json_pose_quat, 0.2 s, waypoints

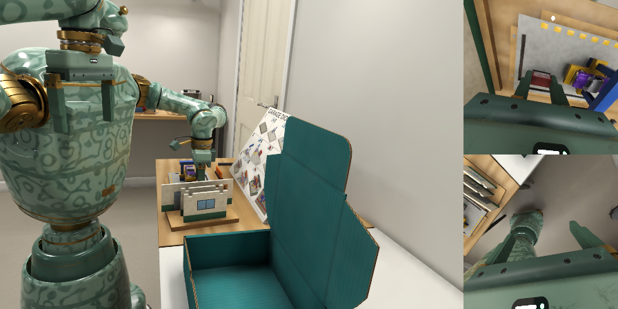R 340 -268 296, 0 0 -100, 0 -100 0, 110. L 422 107 40, 0 0 -100, -51 86 0, 35. Base. Camera 745 -716 410, -25 92 -29, 96 28 6
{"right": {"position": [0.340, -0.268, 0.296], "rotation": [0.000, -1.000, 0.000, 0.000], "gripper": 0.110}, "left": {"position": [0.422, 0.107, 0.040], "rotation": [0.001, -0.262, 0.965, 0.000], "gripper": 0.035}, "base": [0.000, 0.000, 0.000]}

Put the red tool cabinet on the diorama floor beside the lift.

{"left": {"position": [0.422, 0.107, 0.037], "gripper": 0.030}}
